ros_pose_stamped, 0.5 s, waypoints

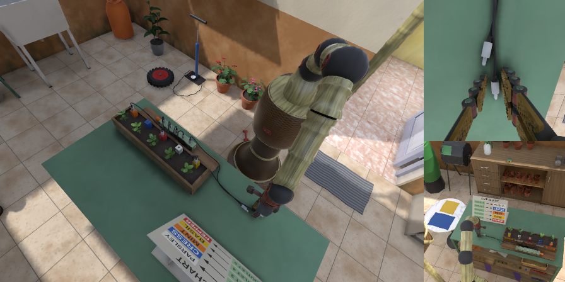R 632 263 22, 0 0 -100, -96 -28 0, 26. Base. Camera 985 222 920, -43 -34 -84, -73 68 9
pose: {position: {x: 0.6325, y: 0.2631, z: 0.0224}, orientation: {x: 0.801, y: -0.599, z: 0.003, w: 0.001}}
gripper: {position: 0.0256}
base: {forward: 0.0000, left: 0.0000, turn_left: 0.000}

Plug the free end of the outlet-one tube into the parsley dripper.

pose: {position: {x: 0.6324, y: 0.2634, z: 0.0218}, orientation: {x: 0.803, y: -0.596, z: 0.003, w: 0.001}}
gripper: {position: 0.0000}
base: {forward: -0.0002, left: -0.0001, turn_left: 0.000}
